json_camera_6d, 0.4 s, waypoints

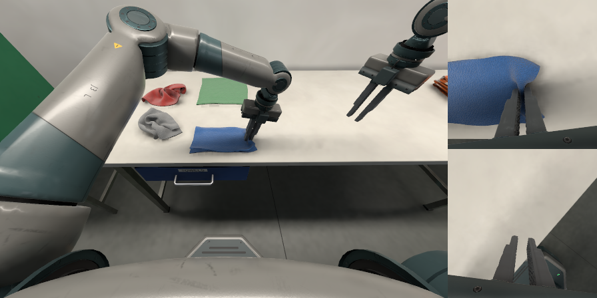R 447 -116 506, 0 61 79, 50 68 -53, 18. L 104 -49 630, -17 60 78, 99 10 14, 9. Base. Head 0 52. Camera 1290, 0 -61 -79
{"right": {"position": [0.447, -0.116, 0.506], "rotation": [0.865, -0.397, 0.305, 0.501, 0.681, -0.534], "gripper": 0.018}, "left": {"position": [0.104, -0.049, 0.630], "rotation": [-0.001, -0.793, 0.609, 0.985, 0.103, 0.135], "gripper": 0.009}, "base": [0.000, 0.000, 0.000], "head": [0.000, 0.907]}

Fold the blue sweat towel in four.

{"right": {"position": [0.447, -0.116, 0.506], "rotation": [0.865, -0.398, 0.305, 0.501, 0.681, -0.534], "gripper": 0.018}, "left": {"position": [0.075, -0.074, 0.599], "rotation": [-0.001, -0.793, 0.609, 1.000, -0.003, -0.002], "gripper": 0.005}, "base": [0.000, 0.000, 0.000], "head": [-0.001, 0.907]}
